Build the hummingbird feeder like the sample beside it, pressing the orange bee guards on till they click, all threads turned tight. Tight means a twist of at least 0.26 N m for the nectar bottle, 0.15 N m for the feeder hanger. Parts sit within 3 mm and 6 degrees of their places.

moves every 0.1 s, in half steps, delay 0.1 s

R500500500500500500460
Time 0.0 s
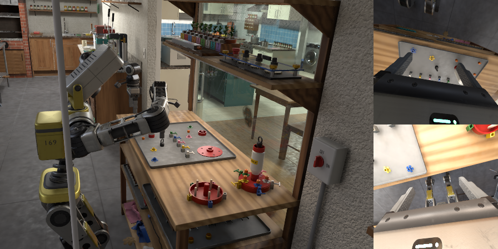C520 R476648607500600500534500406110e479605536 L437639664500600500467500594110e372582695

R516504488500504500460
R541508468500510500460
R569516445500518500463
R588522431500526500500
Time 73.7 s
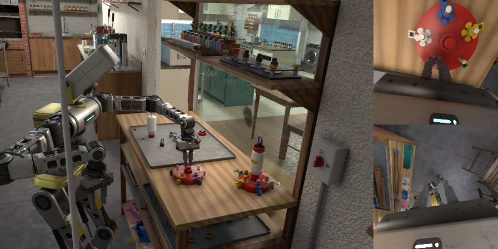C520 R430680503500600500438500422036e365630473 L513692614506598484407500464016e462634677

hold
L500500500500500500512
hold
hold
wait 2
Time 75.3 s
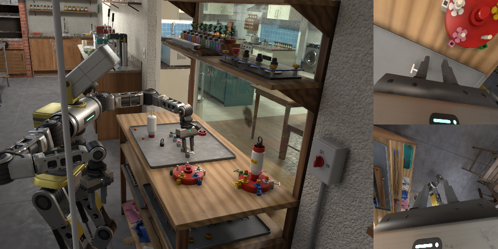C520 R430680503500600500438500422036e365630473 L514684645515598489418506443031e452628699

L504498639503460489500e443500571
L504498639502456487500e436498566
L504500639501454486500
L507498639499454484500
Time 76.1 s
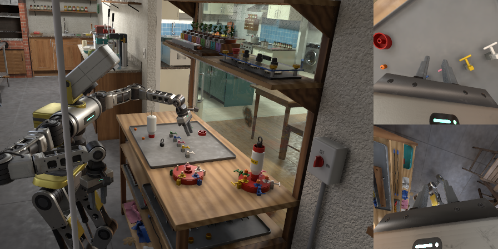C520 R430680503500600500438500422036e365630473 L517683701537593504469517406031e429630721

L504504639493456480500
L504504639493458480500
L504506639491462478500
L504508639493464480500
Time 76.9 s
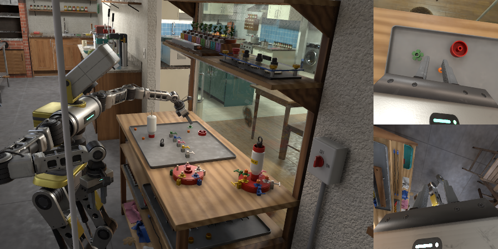C520 R430680503500600500438500422036e365629473 L519687764556581519529503404031e423633724

L504532567496490493500
L504522531499496496500
hold
hold
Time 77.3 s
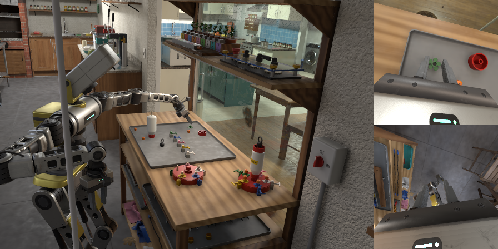C520 R430680503500600500438500422036e365629473 L519692773558579521534500406031e429637720

L500500497500500500500
hold
hold
hold
L501524499
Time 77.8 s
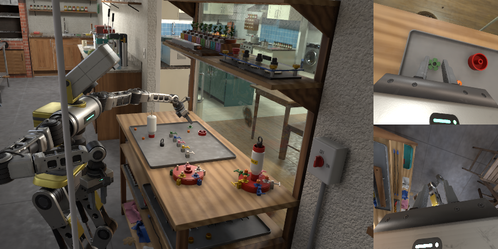C520 R430680503500600500438500422036e365629473 L519692773558579521534500406031e429636721

L501542499
L503536497
L500518500
L500506500
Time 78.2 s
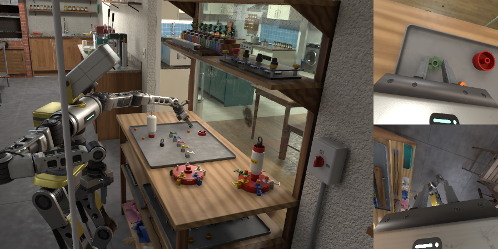C520 R430680503500600500438500422036e365629473 L520698772558579521534500406031e431640719

hold
hold
L500500500500500500477
hold
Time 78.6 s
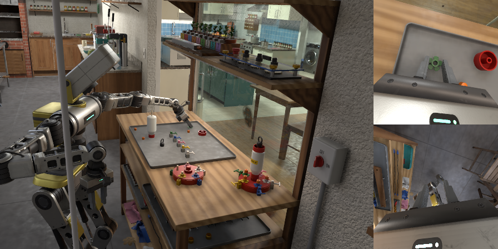C520 R430680503500600500438500422036e365629473 L520698773558579521534500406031e431640719

hold
hold
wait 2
L500476482500504503500
L496452457501510507500
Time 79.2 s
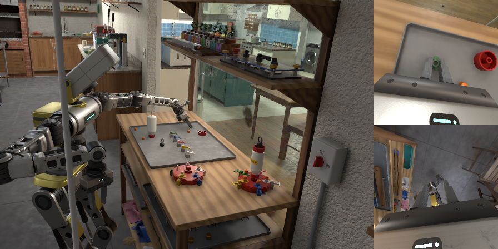C520 R430680503500600500438500422036e365629473 L520698772558579521534500406016e430638720

L491450422502520511500
L488462392504528513500
L488472373503534516500
L488476368502540517500
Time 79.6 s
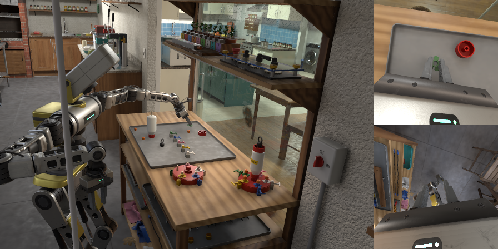C520 R430680503500600500438500422036e365629473 L518688754554583514518505402016e419632726

L488480365502546520500
L487484363502550520500
L487486361499554517500
L486488359498556515500
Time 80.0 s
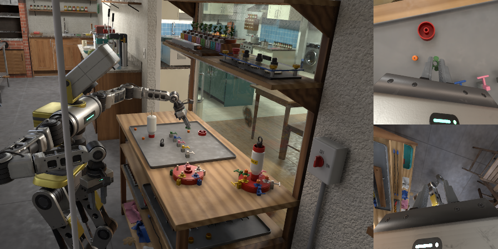C520 R430680503500600500438500422036e365629473 L515684726545589500484508402016e418631726

Re500502500 L486490359498560515500e529492487
L486490359496562514500e538492485
L487488361494562511500e541496482
L484492363491560508500e541500479
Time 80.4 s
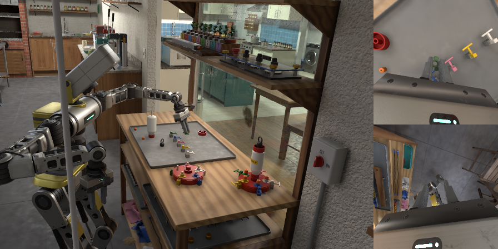C520 R430680503500600500438500422036e365630473 L511682696531593481443503418016e425630723

L484490363488560505500e545500475
L484492363487560504500e548502470
L484492363486560502500e551504464
L484492363485556498500e551508462
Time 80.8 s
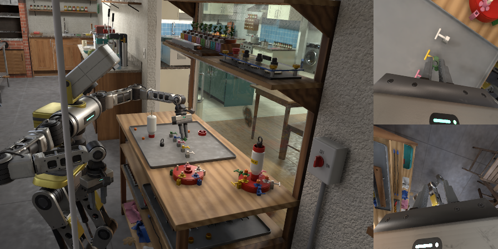C520 R430680503500600500438500422036e365630473 L508680667515592464413495451016e435630717

L486494365483552496500e553506457
Re500504500 L486496365482550495500e553510452
L487496366482546495500
L484498366482542495500
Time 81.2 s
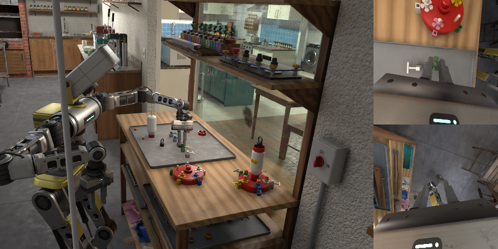C520 R430680503500600500438500422036e365630473 L504679637500586450401494489016e447632706

L485500368483538494500
L488504373485532492500
L491516400487522495500
L493524433492514497500
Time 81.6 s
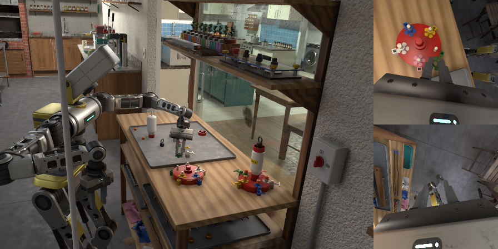C520 R430680503500600500438500422036e365630473 L501679610489580441401499516016e456637692

L496518466
hold
L500502500
hold
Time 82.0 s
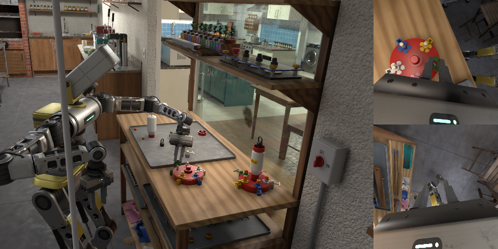C520 R430680503500600500438500422036e365630473 L500682603488579440402500520016e457638689

hold
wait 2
L500502500
L500506500
L501510501
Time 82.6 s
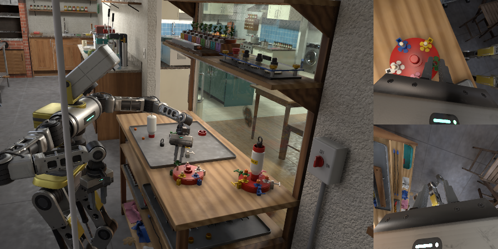C520 R430680503500600500438500422036e365630473 L500683604488579440402500520016e457639689

L501512501
L500512500
L500512500499498499500
L500512500
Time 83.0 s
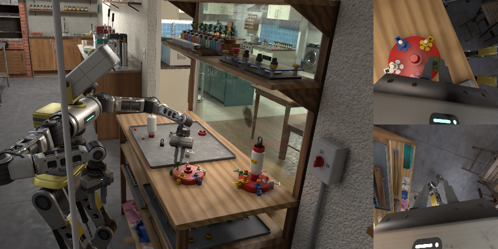C520 R430680503500600500438500422036e365630473 L500685604488579440402500519016e457640690

L500512500500500500500
L500512500
L500512500
L500512500
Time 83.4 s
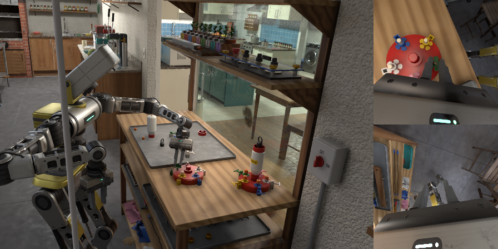C520 R430680503500600500438500422036e365630473 L500688604488579440402500519016e457641689

L500512500
L500510500
L500510500
L500512500
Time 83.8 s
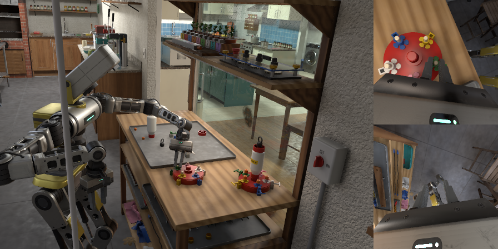C520 R430680503500600500438500422036e365630473 L500690604488579440402500519016e457642689

L500510500
hold
hold
L500500500500500500512
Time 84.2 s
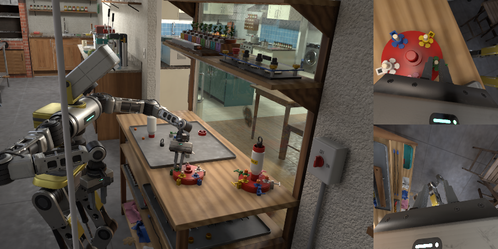C520 R430680503500600500438500422036e365630473 L500692604488579440402500519016e457643689

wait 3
L500500500
hold
hold
L505474514
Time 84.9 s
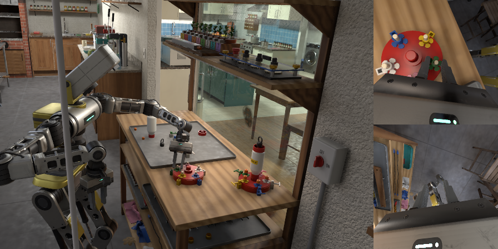C520 R430680503500600500438500422036e365630473 L500692604488579440402500519028e457643689

L512452535501498501500
L525456572506494503500e490468528
L536478608510492505503
L539490629513490505500
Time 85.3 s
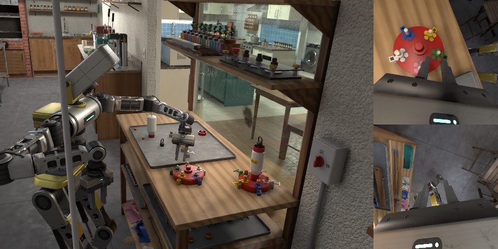C520 R430680503500600500438500422036e365630473 L504684615489580442401499516028e456639693

L533494632514488506500
L527494632514486506500
L522498634515486505500
L514500635517486506500
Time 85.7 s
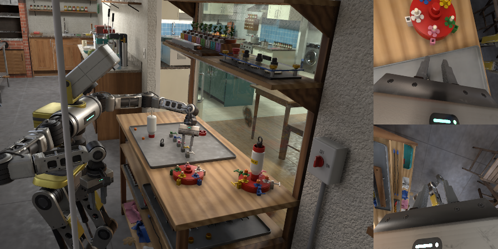C520 R430680503500600500438500422036e365630473 L512683647491586450400493505031e450635702

L506500635517484506500
L499500636518482505500
L489502637518482505500e471482534
L479504635519482507500
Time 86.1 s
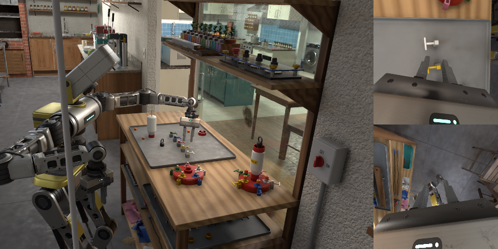C520 R430680503500600500438500422036e365630473 L512683676493591460401488491031e444632709

L469502633520482504500
L461504630520480504500
L451504628520480504500
L443504622518480502500
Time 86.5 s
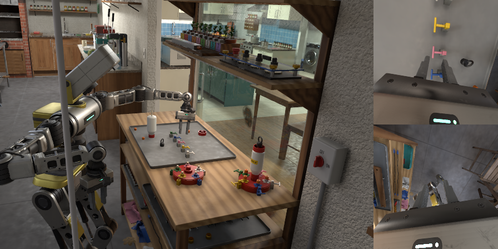C520 R430680503500600500438500422036e365630473 L504684704495596472404488476031e434630717

L435504619518480502500
L426506612517482501500
L420508608517482501500
L413508603515482502500
